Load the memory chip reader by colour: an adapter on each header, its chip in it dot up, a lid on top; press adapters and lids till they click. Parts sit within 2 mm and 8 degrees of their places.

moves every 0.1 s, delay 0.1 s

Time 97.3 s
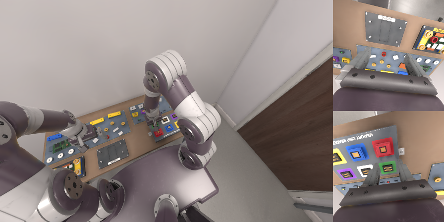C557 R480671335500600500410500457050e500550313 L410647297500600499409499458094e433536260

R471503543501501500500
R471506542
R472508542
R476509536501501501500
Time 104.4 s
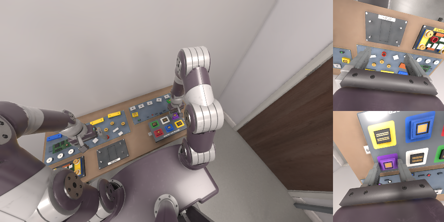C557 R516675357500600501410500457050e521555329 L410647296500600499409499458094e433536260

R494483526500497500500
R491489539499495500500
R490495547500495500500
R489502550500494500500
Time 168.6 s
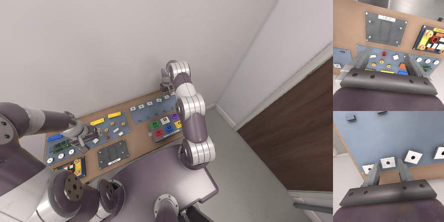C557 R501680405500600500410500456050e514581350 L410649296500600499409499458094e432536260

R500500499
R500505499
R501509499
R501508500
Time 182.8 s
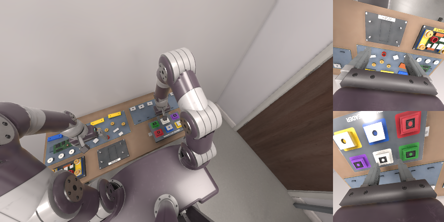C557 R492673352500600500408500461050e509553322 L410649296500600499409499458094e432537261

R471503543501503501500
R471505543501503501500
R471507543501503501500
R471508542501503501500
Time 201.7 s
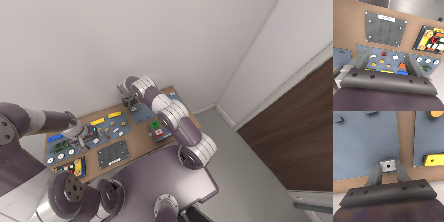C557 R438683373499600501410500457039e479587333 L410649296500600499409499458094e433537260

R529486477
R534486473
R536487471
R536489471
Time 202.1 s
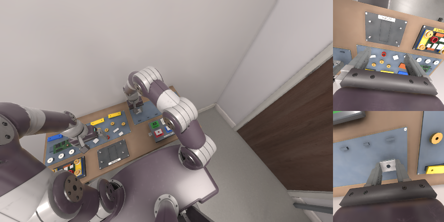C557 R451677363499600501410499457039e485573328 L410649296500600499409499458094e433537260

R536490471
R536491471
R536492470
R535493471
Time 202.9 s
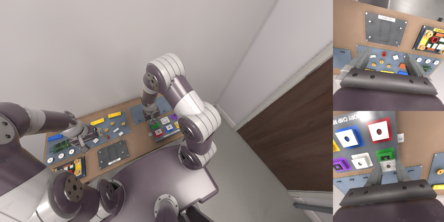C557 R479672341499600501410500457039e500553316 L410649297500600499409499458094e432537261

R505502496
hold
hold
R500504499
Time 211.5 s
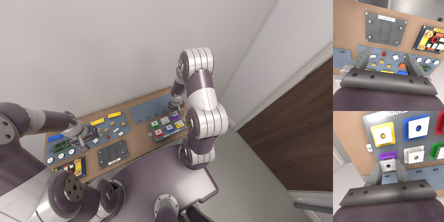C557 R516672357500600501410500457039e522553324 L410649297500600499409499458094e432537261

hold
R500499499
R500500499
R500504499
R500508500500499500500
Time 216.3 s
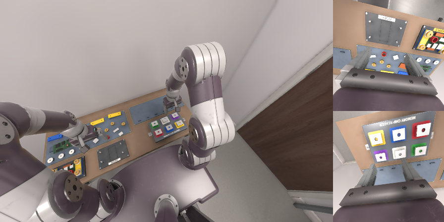C557 R509655352500600500410500456070e522543310 L410649296500600499409499458094e432537261

done
